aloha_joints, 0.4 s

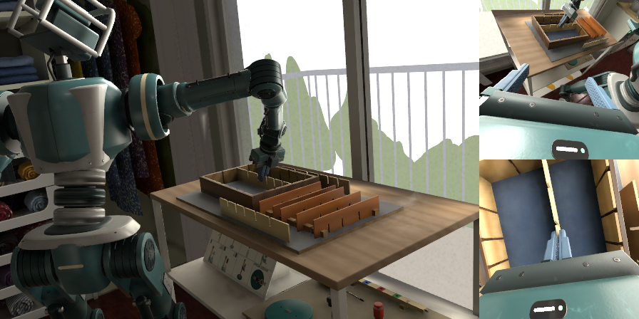R joints 57 109 -91 109 -62 34 -54, 316 -493 60, 42 26 -87, 54 -84 1, 2. L joints 39 37 -23 121 -76 83 -28, 362 67 270, -10 -86 -50, -99 8 7, 110. Torso joints 388. Base. Camera -1193 -496 479, 97 5 -23, 2 -99 -11
[0.689, 0.650, -0.398, 2.113, -1.326, 1.457, -0.496, 1.00, 1.000, 1.902, -1.591, 1.900, -1.080, 0.592, -0.936, 0.02, 0.388, 0.000, 0.000, 0.000]

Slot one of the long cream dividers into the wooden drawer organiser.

[0.692, 0.650, -0.398, 2.113, -1.325, 1.458, -0.493, 1.00, 0.996, 1.905, -1.582, 1.904, -1.084, 0.603, -0.925, 0.15, 0.388, 0.000, 0.000, 0.000]
